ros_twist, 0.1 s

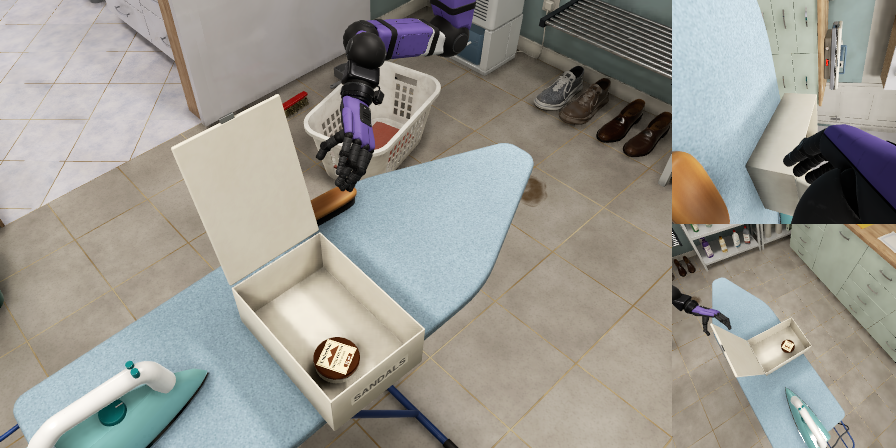R 458 115 1000, 72 -15 -67, 21 98 0, 89, tips 15 -5 122, 22 99 120, 4 99 123, -13 99 120, -28 98 100. Base. Camera 994 796 1805, -41 -53 -74, -75 66 -5

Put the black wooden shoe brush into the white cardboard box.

twist: {linear: {x: 0.030, y: -0.026, z: -0.102}, angular: {x: -0.01, y: 0.12, z: 0.00}}
gripper: {position: 0.080}
thumb: {thumb_x: -0.001, thumb_y: 0.061, thumb_z: 0.010}
index: {index_x: 0.000, index_y: -0.090, index_z: 0.030}
middle: {middle_x: -0.001, middle_y: -0.077, middle_z: 0.000}
ring: {ring_x: 0.000, ring_y: -0.057, ring_z: 0.001}
little: {little_x: -0.002, little_y: -0.024, little_z: 0.018}
cmd_vel: {linear: {x: 0.000, y: 0.000}, angular: {z: 0.00}}
